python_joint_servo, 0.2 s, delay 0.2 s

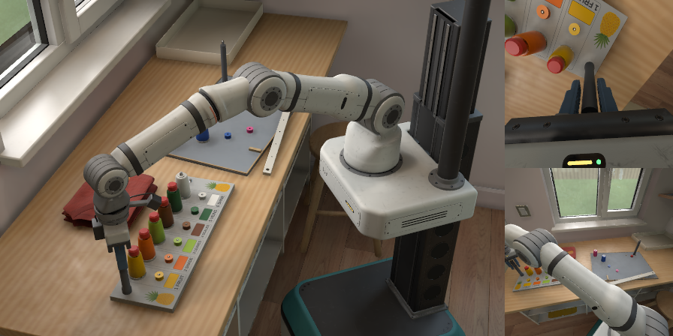R joints -17 58 47 0 74 -160, 756 208 117, 0 0 -100, 5 100 0, 24. Torso joints 457. Base. Camera 820 1350 1176, -24 -76 -60, -95 32 -2
arm.servo_j([-0.290, 1.017, 0.829, -0.002, 1.298, -2.798])
arm.gripper.move(0.024)
torso.move(0.457)
base.move(0.000, 0.000, 0.000)

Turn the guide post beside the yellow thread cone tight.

arm.servo_j([-0.291, 1.019, 0.825, -0.004, 1.300, -2.899])
arm.gripper.move(0.015)
